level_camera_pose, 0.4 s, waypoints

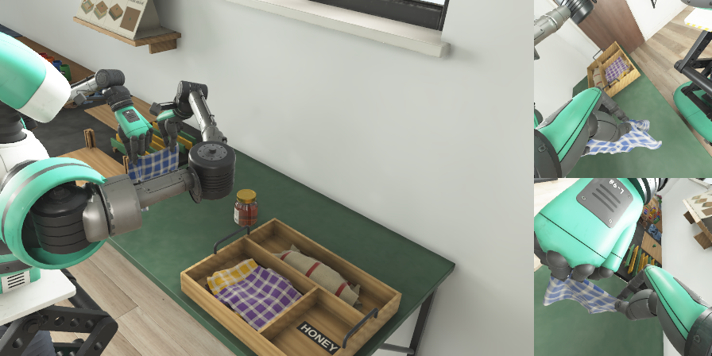R -250 661 1241, 1 100 1, -68 0 73, 0, tips 14 37 125, 16 52 126, 7 45 63, -10 43 56, -22 42 51. L -333 660 1157, 0 100 0, -71 0 70, 0, tips 15 -38 125, 16 -53 126, 6 -45 63, -10 -43 56, -22 -42 51. Base. Camera 888, 2 52 85, 100 -5 0
R437665560501600501432500573000t500500500i500500500m500500500r500500500l500500500 L417665539500600500429500570000t500500500i500500500m500500500r500500500l500500500 B500500500

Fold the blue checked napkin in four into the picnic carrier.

R442656548501600501432500573000t502520493i504480491 L421656527500600500429500570000t502480492i504521491
